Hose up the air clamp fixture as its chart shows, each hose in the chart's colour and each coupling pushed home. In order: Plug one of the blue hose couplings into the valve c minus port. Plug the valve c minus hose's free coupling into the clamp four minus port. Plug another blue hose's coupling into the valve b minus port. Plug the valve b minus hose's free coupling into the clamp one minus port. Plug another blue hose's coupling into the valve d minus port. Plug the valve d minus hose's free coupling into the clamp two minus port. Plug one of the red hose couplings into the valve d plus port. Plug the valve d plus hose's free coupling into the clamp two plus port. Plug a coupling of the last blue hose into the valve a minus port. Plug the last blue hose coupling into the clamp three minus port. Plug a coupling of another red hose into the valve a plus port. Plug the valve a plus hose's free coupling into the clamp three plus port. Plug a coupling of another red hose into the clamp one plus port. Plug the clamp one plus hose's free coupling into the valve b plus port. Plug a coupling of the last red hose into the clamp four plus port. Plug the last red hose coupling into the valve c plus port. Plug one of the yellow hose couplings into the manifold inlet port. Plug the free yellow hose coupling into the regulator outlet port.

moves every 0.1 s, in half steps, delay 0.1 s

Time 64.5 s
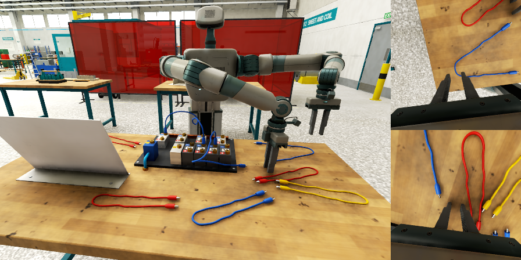C521 R577615438496600500507500400029e502520463 L645593482500600500401500511034e685512556

hold
hold
hold
hold
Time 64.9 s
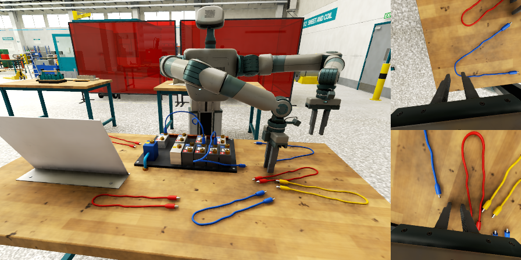C521 R577615438496600500507500400029e502520463 L645593482500600500401500511034e685512556

hold
R499498501500500486500
R499500501502500470500
R497498500503500458500
